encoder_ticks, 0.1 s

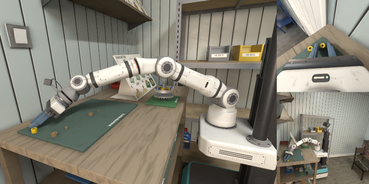R joints -36 59 46 35 25 138, 762 570 865, 50 65 -57, 79 -61 -1, 30. Torso joints 306. Base. Camera 199 888 1117, 37 -89 -26, -93 -38 -2
1642,2716,2574,2443,2335,3622,30,306,0,0,2048

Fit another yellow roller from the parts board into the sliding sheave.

1642,2721,2567,2431,2343,3635,15,306,0,0,2048
